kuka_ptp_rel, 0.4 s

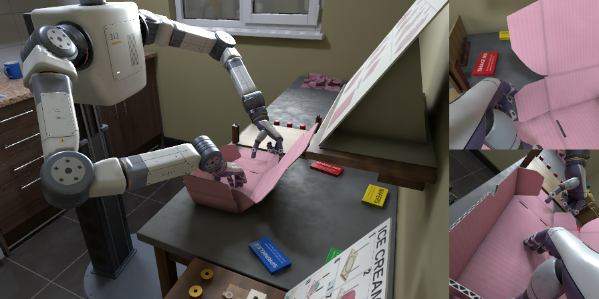R joints 38 41 -64 101 69 -50 -37, 461 -83 15, 8 1 -100, 16 99 2, 96, tips 15 -10 123, 21 102 125, 4 102 125, -12 103 122, -28 101 104. L joints 65 49 -102 93 56 -14 69, 546 130 34, -12 -57 -81, -99 12 5, 53, tips 15 -1 124, 15 -94 125, 6 -44 75, -10 -40 66, -21 -39 60. Torso joints 754. Base. Camera 713 -860 602, -27 84 -47, 95 30 -2

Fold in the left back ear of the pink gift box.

R: PTP_REL {A1 0.01, A2 -0.03, A3 0.00, A4 -0.07, A5 0.04, A6 0.00, A7 -0.06}
R: GRIP(93.2)
R: SET_middle({middle_x -0.1, middle_y 0.5, middle_z -1.2})
L: PTP_REL {A1 -11.38, A2 -0.24, A3 13.61, A4 13.22, A5 -24.50, A6 -17.77, A7 12.57}
L: GRIP(61.5)
L: SET_thumb({thumb_x -0.1, thumb_y 4.7, thumb_z 0.1})
L: SET_index({index_x 0.6, index_y -6.2, index_z -0.2})
